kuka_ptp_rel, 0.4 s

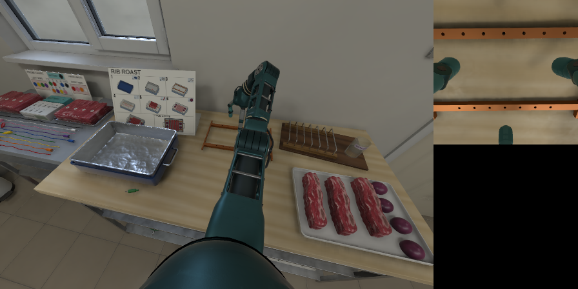R joints 17 74 46 36 -98 128, 685 -116 103, 0 0 -100, -67 -74 0, 110, tips 0 -63 153, 55 32 152, -55 32 153. Torso joints 462. Base. Head 0 47. Camera 109 -1 557, 68 0 -73, 0 -100 0

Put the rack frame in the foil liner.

PTP_REL {A1 -1.03, A2 -1.95, A3 0.36, A4 -0.29, A5 1.47, A6 -0.52}
